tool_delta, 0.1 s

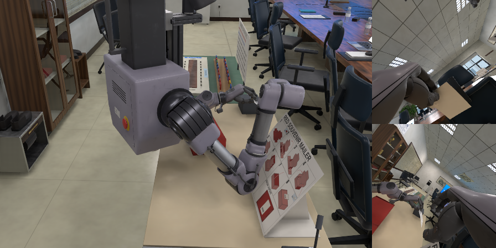R 321 533 1194, 0 82 57, 1 -57 82, 50, tips 15 14 125, 23 79 125, 5 80 126, -14 79 122, -35 80 109. L 329 669 1491, 90 44 7, -44 90 -3, 0, tips 15 -43 123, 21 -52 125, 5 -52 125, -11 -46 120, -28 -49 110. Base. Camera 1664, 1 47 88, 100 -1 0

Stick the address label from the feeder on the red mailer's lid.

R501499500500500500500t500500500i500500500m500500500r500500500l500500500 L501501500500500500501t503479491i499515492m500511494r500500500l500499500 B451483543
